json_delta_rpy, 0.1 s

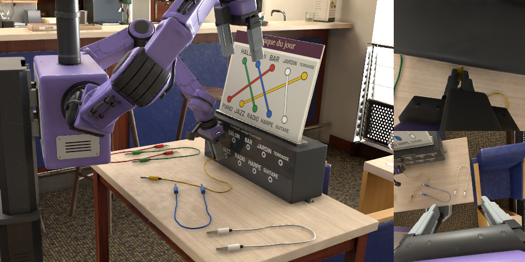R 397 -367 482, 25 3 -97, 25 -97 4, 94. L 545 98 54, 35 8 -94, 21 -98 0, 13. Base. Camera -89 -1396 644, 33 90 -30, 94 -34 3

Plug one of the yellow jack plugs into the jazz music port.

{"left": {"position": {"x": 2.1, "y": 0.3, "z": -0.1}, "grip": 0.00}}
